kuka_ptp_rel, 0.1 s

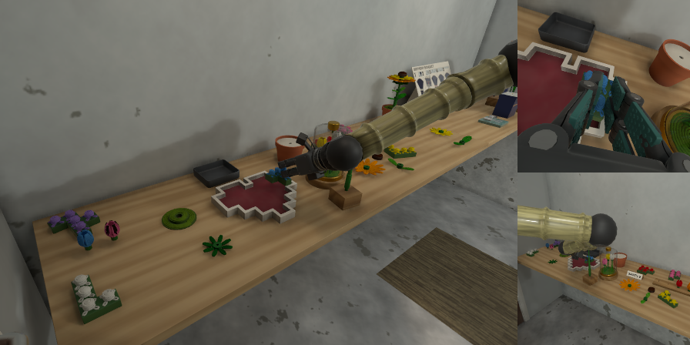R joints 76 57 70 114 5 61 102, 789 -289 104, 82 -10 -56, -12 -99 -1, 14. Torso joints 745. Base. Camera 261 361 555, 62 -62 -49, -69 -72 3

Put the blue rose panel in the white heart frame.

PTP_REL {A1 -0.36, A2 -0.48, A3 -0.22, A4 -0.38, A5 -0.52, A6 0.40, A7 0.11}
GRIP(12.7)
